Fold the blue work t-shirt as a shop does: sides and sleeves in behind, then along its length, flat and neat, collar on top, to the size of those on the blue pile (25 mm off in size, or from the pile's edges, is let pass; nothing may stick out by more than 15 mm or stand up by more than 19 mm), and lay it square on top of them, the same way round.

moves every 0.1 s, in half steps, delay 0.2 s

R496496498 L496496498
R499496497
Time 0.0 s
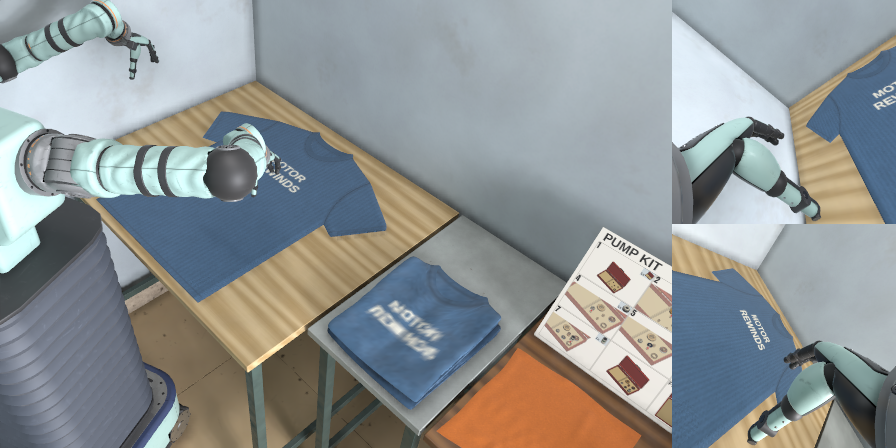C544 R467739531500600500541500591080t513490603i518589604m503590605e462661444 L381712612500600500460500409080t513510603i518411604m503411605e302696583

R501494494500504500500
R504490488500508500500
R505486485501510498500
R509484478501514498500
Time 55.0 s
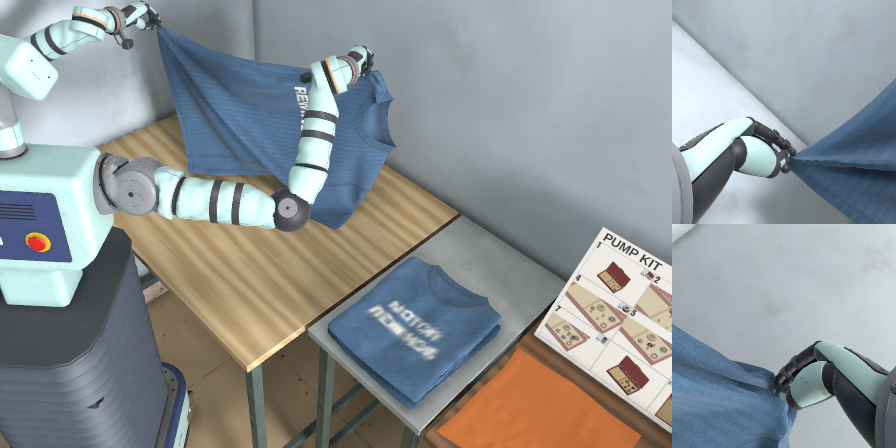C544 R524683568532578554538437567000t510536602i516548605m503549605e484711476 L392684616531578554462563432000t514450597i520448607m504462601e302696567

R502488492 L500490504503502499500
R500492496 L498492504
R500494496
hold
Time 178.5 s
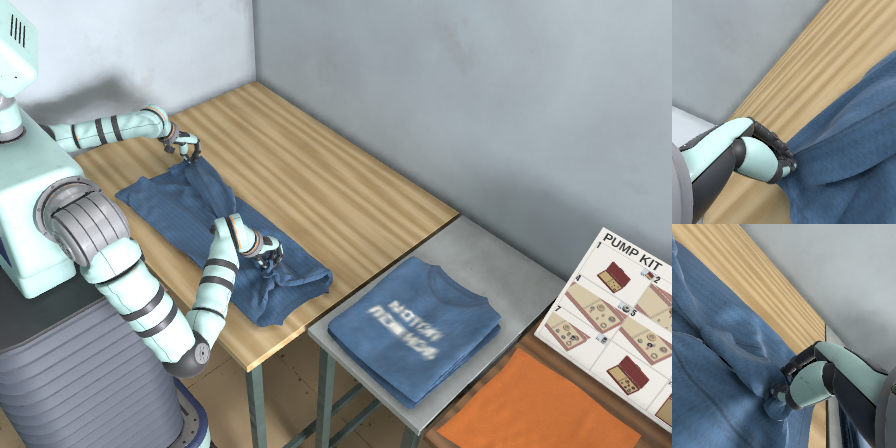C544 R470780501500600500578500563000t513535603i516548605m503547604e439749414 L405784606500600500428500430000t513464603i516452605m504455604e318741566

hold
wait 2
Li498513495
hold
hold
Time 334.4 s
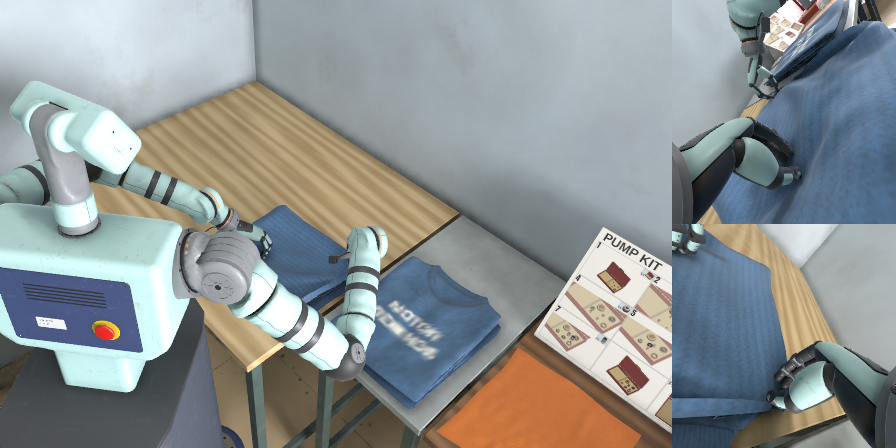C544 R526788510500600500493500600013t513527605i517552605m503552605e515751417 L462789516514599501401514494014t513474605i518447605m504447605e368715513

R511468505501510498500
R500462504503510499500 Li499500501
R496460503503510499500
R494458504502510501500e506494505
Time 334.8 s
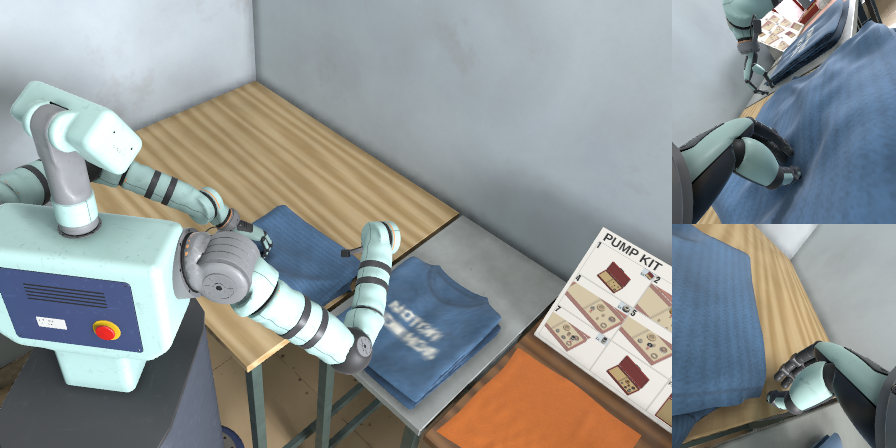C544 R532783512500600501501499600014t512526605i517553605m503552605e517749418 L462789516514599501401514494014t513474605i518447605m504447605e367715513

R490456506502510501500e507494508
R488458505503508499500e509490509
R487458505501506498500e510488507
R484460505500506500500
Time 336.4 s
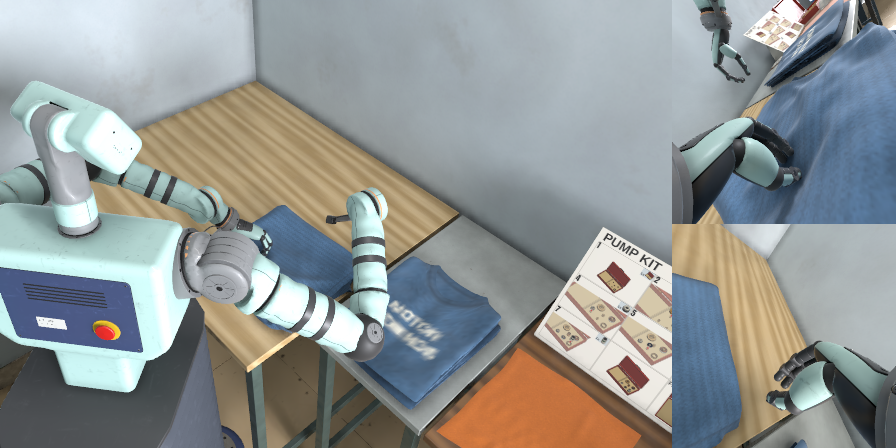C544 R527763516500600504514496599014t512526605i517553605m503552605e522743421 L462786517514599501401514494023t512479605i518443605m504443605e367714513

L489430490497496501500t501500500
L479424488498494504500t500498500i500501500
L468424480500494504500t500498500i500501500
L460428473500494504500
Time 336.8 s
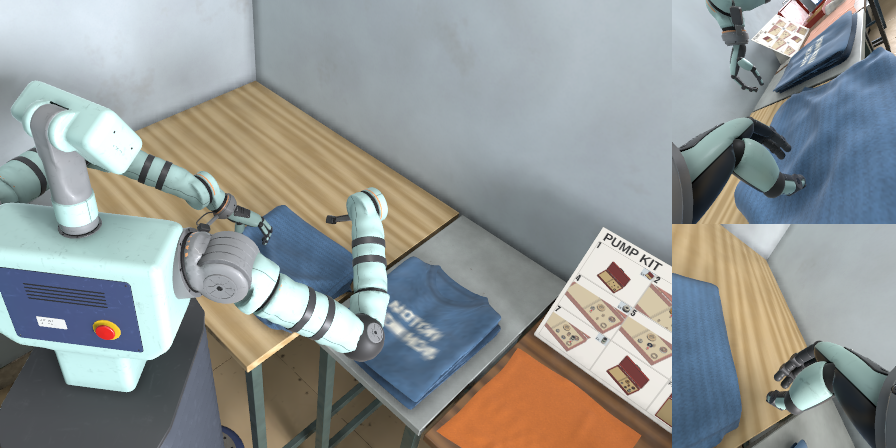C544 R527763516500600504514496599014t512526605i517553605m503552605e522743421 L460772515513599501401513491032t513483604i517439605m504439605e362705516

L454438471500494504500
L454450471498494504500
L465464476498496504500
L477478484498498504500
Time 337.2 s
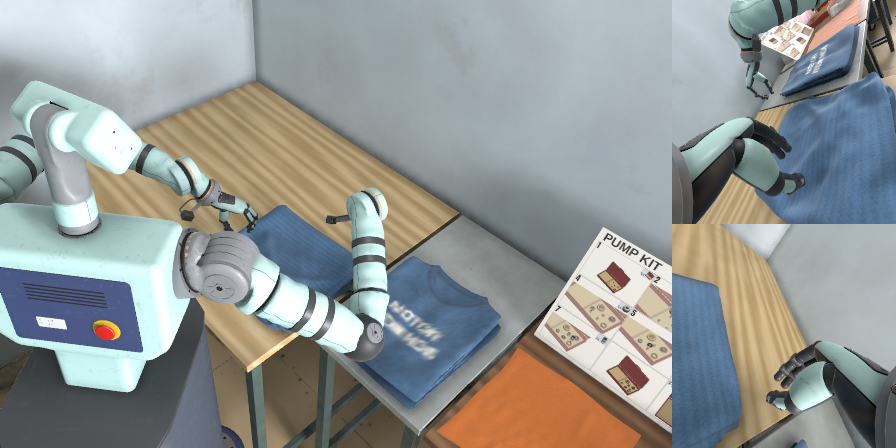C544 R527763516500600504514496599014t512526605i517553605m503552605e522743421 L451758510510599502402510486031t513482604i518439605m504439605e354695519

L487488491
hold
hold
hold
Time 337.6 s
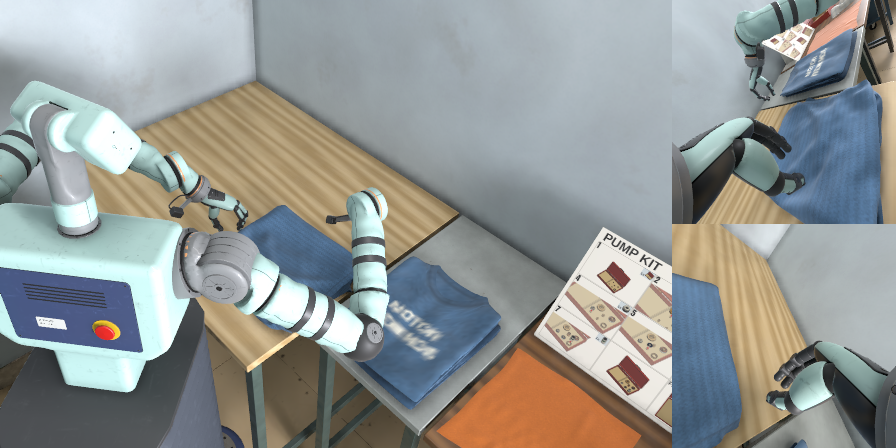C544 R527763516500600504514496599014t512526605i517553605m503552605e522743421 L448756508509600501402509485030t513482604i518439605m504439605e351693519

L499498497500498500500t500506500i500494500m500494500
L500500496t500511500i500489500m500489500
L501500494500496500500t500512500i500488500m500488500
L501502494500492500500
L504506493499490502500
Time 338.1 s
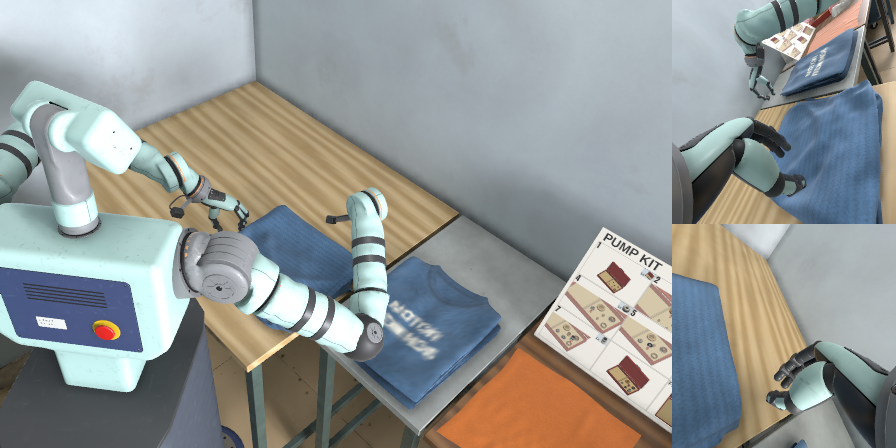C544 R527763516500600504514496599014t512526605i517553605m503552605e522743421 L448756507509600501402509484044t512489604i518432605m504432606e352693519

L505508489499488502500
L506512487499484502500
L505516489499482502500
L505520489501482503500
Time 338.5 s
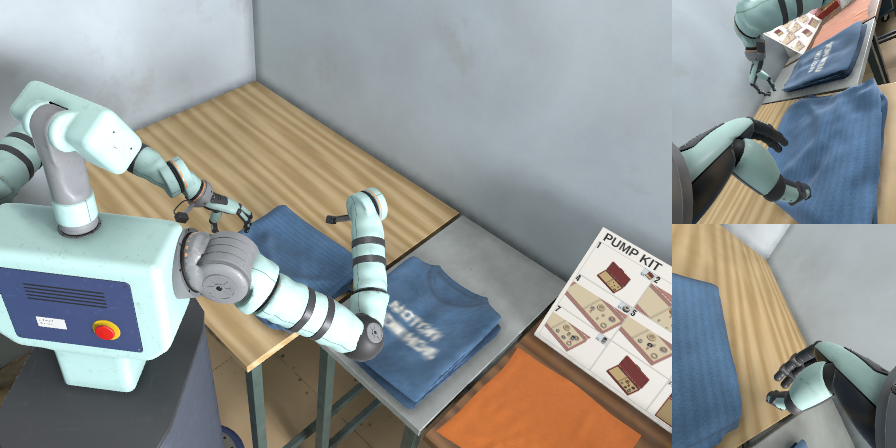C544 R527763516500600504514496599014t512526605i517553605m503552605e522743421 L449758506507600501403507475055t512495604i518427605m504426606e355696519

L505524489501480503500
L505530489499478502500e526522493
L505534489498478504500
L503538490498478504500
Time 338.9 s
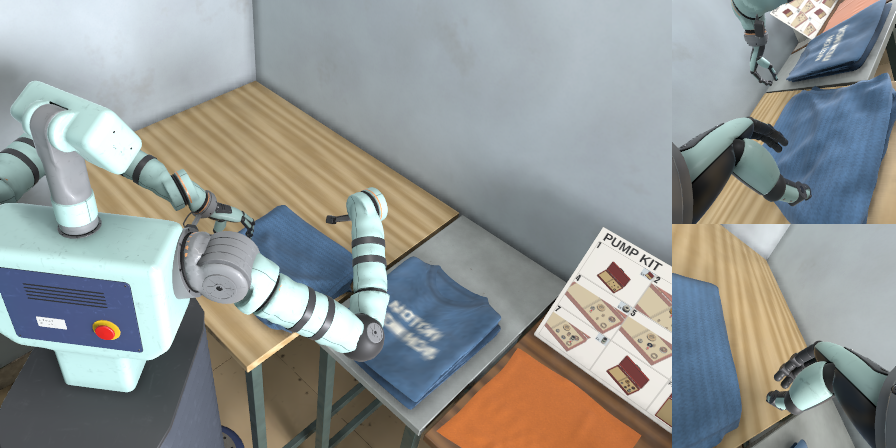C544 R527763516500600504514496599014t512526605i517553605m503552605e522743421 L451764504505600502408505461056t512495604i518427605m504426606e360701517

L501540494501478503500
L500544496501478503500
L499548497499478502500
L498552499500478500500
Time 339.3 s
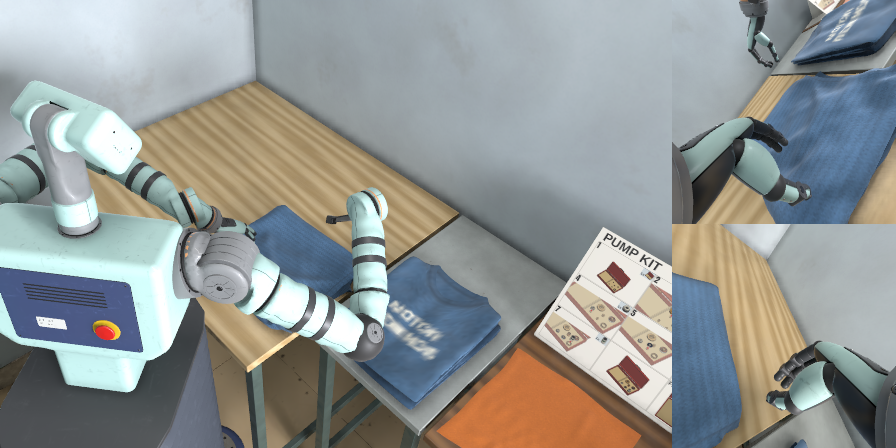C544 R527763516500600504514496599014t512526605i517553605m503552605e522743421 L452773503502600501416502445056t512495604i518427605m504426606e365708515

L496554500500482500500
L490540506500490500500
L484520519
L480508526503504499500e482494509
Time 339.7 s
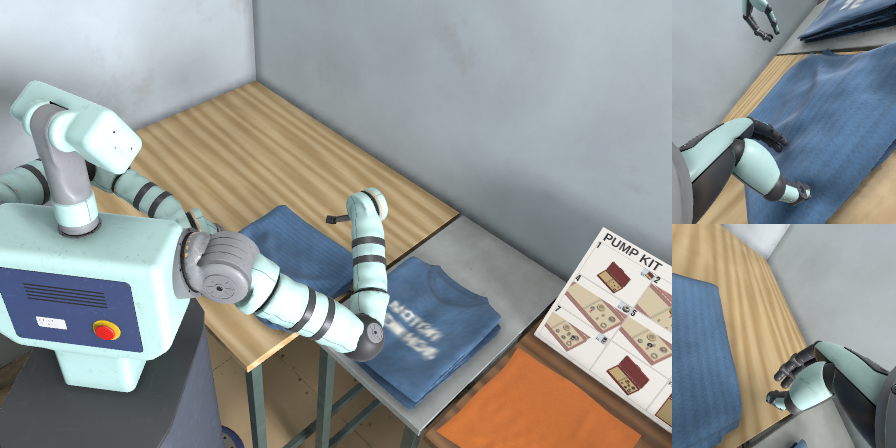C544 R527763516500600504514496599014t512526605i517553605m503552605e522743421 L452785503501600500425501434056t512495604i518427605m504426606e367718512

L477500529501508498500
L480496526500508500500
L484496519500508500500
L489498513500506500500
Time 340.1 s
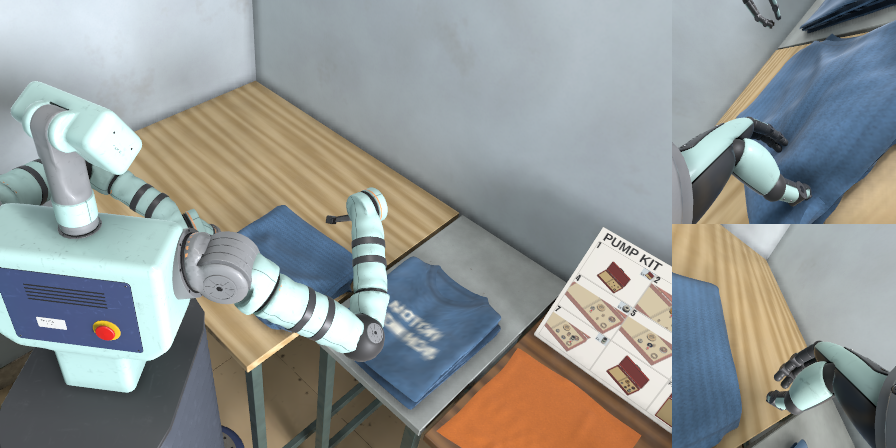C544 R527763516500600504514496599014t512526605i517553605m503552605e522743421 L448787509501600501423502436056t513495604i518427605m504426605e362716514

L492498507
hold
hold
Lm499500499
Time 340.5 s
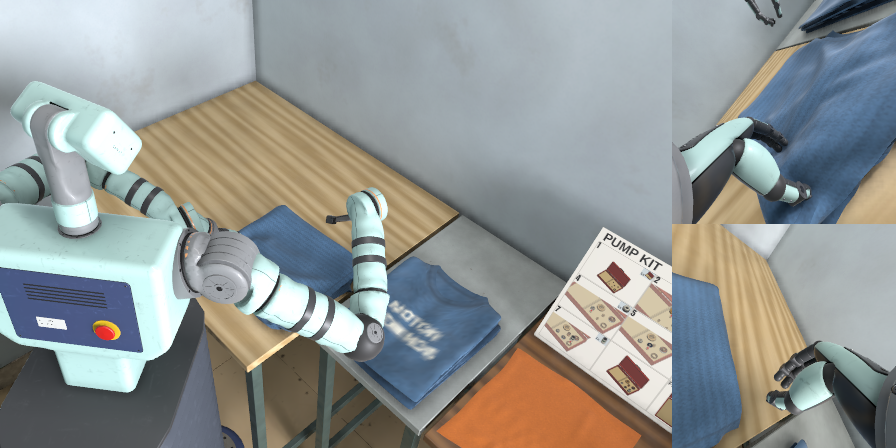C544 R527763516500600504514496599014t512526605i517553605m503552605e522743421 L446788512501600501421502439056t513495604i518427605m504426605e360715515

L498496499
Lt500496500i500503500m500503500
L499490497500502500500t500495500m500501500
L498484495t501487500i500508500m500504500
L495476491500504500500t501480497i500513499m500507499
L495468488t501480497i500513499m500508499
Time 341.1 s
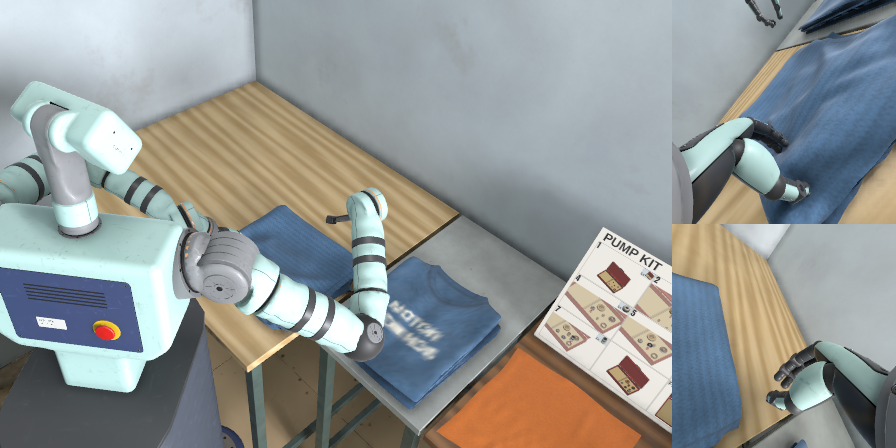C544 R527763516500600504514496599014t512526605i517553605m503552605e522743421 L446786511501600501421501439048t513490604i518430605m503428605e360714515

L493474483500504500500t499507500i500496500m500500501
L487484476m500497501
L487492476500502500500
hold
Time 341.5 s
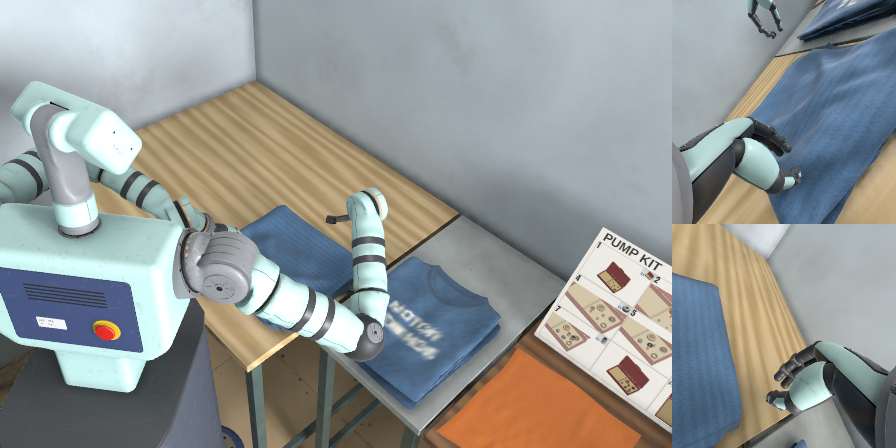C544 R527763516500600504514496599014t512526605i517553605m503552605e522743421 L444781508501600501419501442038t513484604i518434605m503432605e358711516

hold
L496498494
L493496488500498500500
L489496481
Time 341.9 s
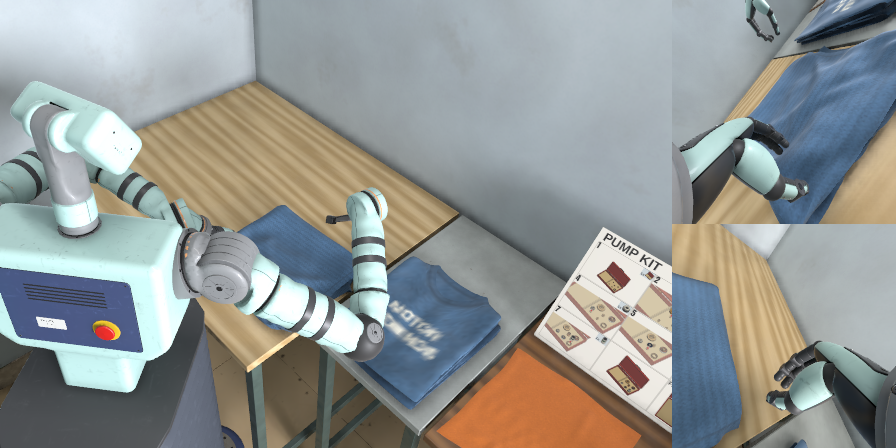C544 R527763516500600504514496599014t512526605i517553605m503552605e522743421 L444781506501600501419501442047t512491604i518430605m503431605e358711516

L487498476500498500500
L486500475499496502500
L486502475499494502500
L487512476
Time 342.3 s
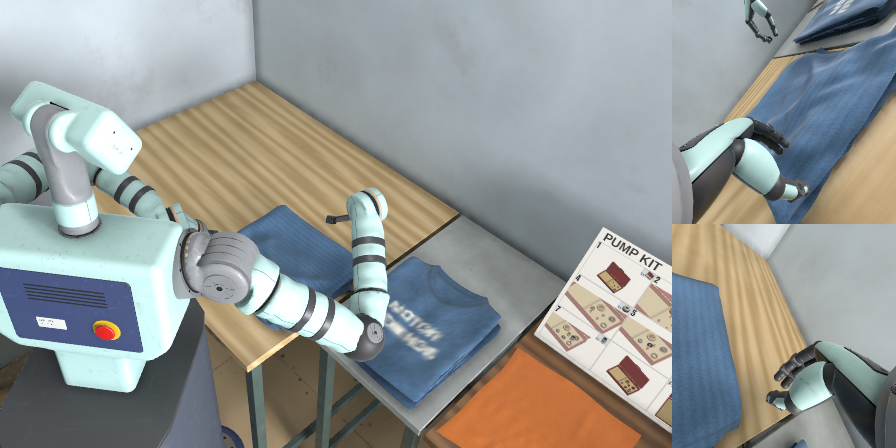C544 R527763516500600504514496599014t512526605i517553605m503552605e522743421 L441781502501600501420501441048t512491604i518430605m503431605e357712516

L489520481500496500500
L494522490
L495522496
L496516498
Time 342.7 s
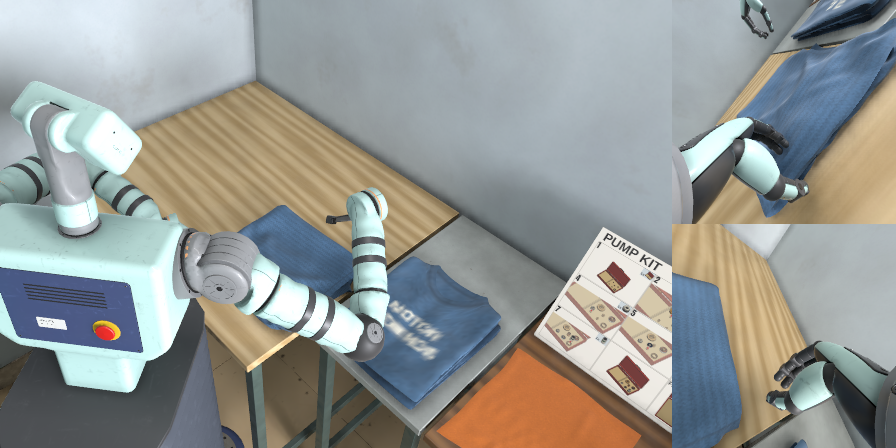C544 R527763516500600504514496599014t512526605i517553605m503552605e522743421 L439786498500600500422500438048t512491604i518430605m503430605e357717515

L498508499
L498502499
hold
hold
